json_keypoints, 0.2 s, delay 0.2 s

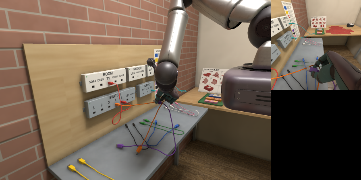R 431 -41 1051, 61 -15 -78, -25 -97 -1, 1, tips 16 36 125, 17 59 126, 6 45 62, -10 43 56, -22 42 51. Base. Camera 80 569 1278, 61 -76 -24, -79 -62 -4
{"arm": {"points": [358.3, -23.5, 1144.8, 433.7, -31.0, 1051.2, 428.4, -51.8, 1051.0], "thumb": [15.6, 35.6, 124.8], "index": [17.1, 59.4, 126.2], "middle": [6.5, 44.7, 62.5], "ring": [-10.0, 43.1, 55.8], "little": [-22.0, 41.9, 50.9]}, "base": [0.0, 0.0, 0.000]}

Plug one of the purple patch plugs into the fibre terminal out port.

{"arm": {"points": [368.6, -120.6, 1223.0, 445.1, -126.2, 1130.2, 441.1, -145.8, 1130.2], "thumb": [17.7, 57.9, 116.0], "index": [19.7, 36.9, 117.1], "middle": [6.5, 44.8, 62.4], "ring": [-10.2, 43.1, 55.8], "little": [-21.2, 41.8, 51.2]}, "base": [0.0, -0.2, 0.000]}
